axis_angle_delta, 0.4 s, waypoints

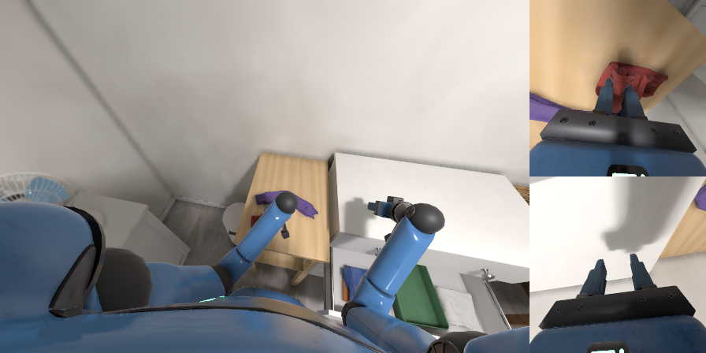R 507 -343 457, 59 0 -81, 1 100 0, 44. L 440 52 324, 14 22 -96, -26 95 18, 20. Base. Head 11 52. Camera 104 15 1054, 61 12 -78, 20 -98 0

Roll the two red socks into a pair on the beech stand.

right position: 0.0 0.0 0.0
left position: -0.1 0.3 -0.1; rotation: -0.75 -0.64 -0.16 0.1; gripper: 0.5
base: 0.0 0.0 0.0
